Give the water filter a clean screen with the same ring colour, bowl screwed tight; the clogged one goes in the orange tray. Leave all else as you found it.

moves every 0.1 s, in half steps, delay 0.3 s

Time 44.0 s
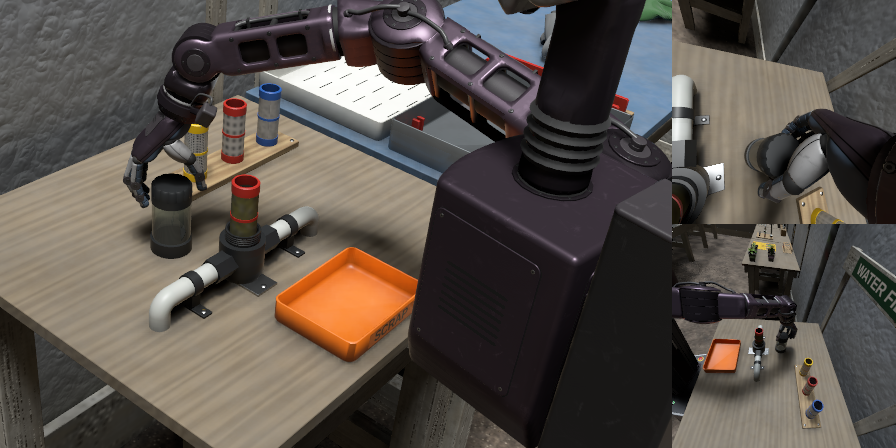C533 R465669516532595504406532491066t513500604i518579605m503579605r489579602l477579590e536603508

R508408498493528514500e539438512
R520408496488542521500e561424517
R537430490485554526500
R552458484482564529500e598436525
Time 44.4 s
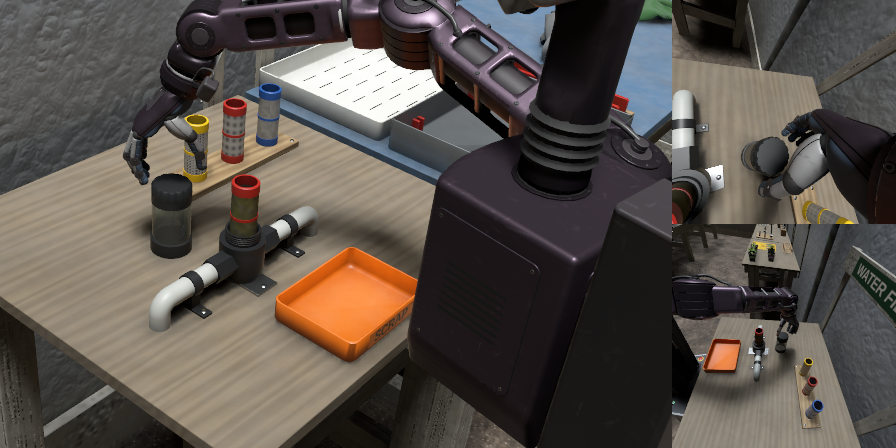C533 R465655516528596499404528499066t513500604i518579605m503579605r489579602l477580590e540595509

R563482480480566531500e604454526
R569492477479566533500e603466522
R570496472478566531500e599486523
R569496468478566531500e592510525
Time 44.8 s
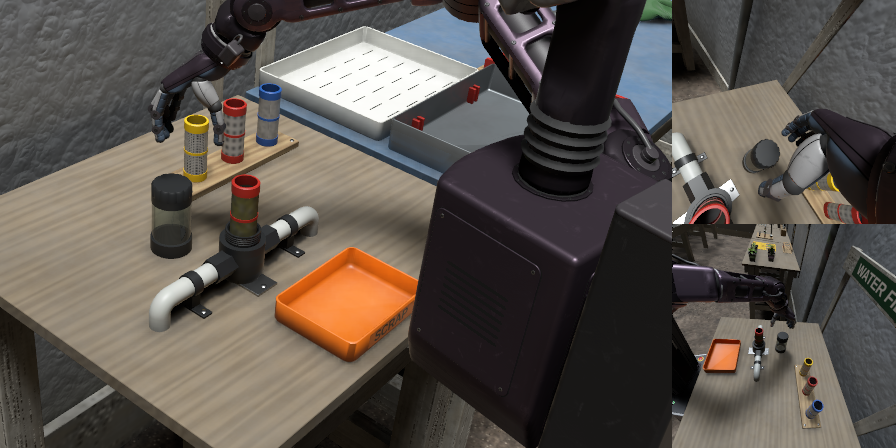C533 R474646514504598481408511537066t513500604i518579605m503579605r489579602l477580590e559581514

R567496471478566531500
R562496474480562531500
R552496476483554526500
R535496482488540519500
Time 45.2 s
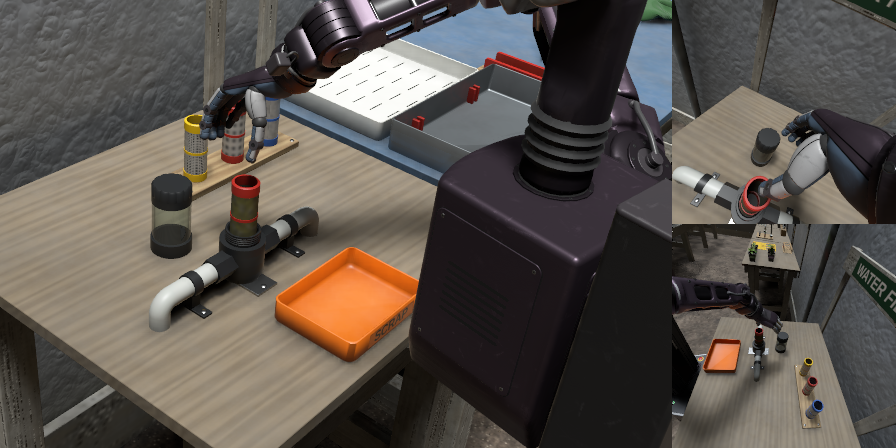C533 R487644509471592473432500573066t513500604i518579605m503579605r489579602l477580590e578582519

R520498487492524512500
R507500494
R502500498
hold
